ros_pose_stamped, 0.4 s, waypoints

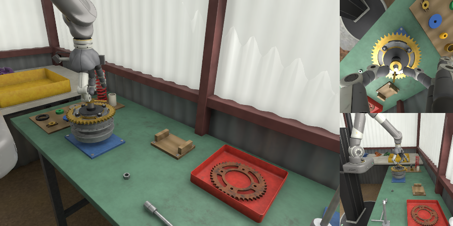R 433 170 929, 0 0 -100, 60 80 0, 31, tips 0 -29 158, 30 114 166, 0 26 160, -30 117 163. Base. Camera 140 -581 1243, 61 66 -44, 75 -66 5
pose: {position: {x: 0.4333, y: 0.1696, z: 0.9292}, orientation: {x: 0.315, y: 0.949, z: 0.000, w: 0.002}}
gripper: {position: 0.0311}
thumb: {thumb_x: 0.0000, thumb_y: -0.0286, thumb_z: 0.1578}
index: {index_x: 0.0303, index_y: 0.1137, index_z: 0.1663}
middle: {middle_x: 0.0000, middle_y: 0.0257, middle_z: 0.1602}
ring: {ring_x: -0.0303, ring_y: 0.1169, ring_z: 0.1634}
base: {forward: 0.0000, left: 0.0000, turn_left: 0.000}

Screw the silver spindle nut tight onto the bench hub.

pose: {position: {x: 0.4308, y: 0.1267, z: 0.9852}, orientation: {x: 0.315, y: 0.949, z: 0.001, w: 0.001}}
gripper: {position: 0.0289}
thumb: {thumb_x: 0.0000, thumb_y: -0.0271, thumb_z: 0.1578}
index: {index_x: 0.0303, index_y: 0.1248, index_z: 0.1573}
middle: {middle_x: 0.0000, middle_y: 0.0245, middle_z: 0.1602}
ring: {ring_x: -0.0303, ring_y: 0.1240, ring_z: 0.1573}
base: {forward: -0.0001, left: 0.0000, turn_left: 0.000}
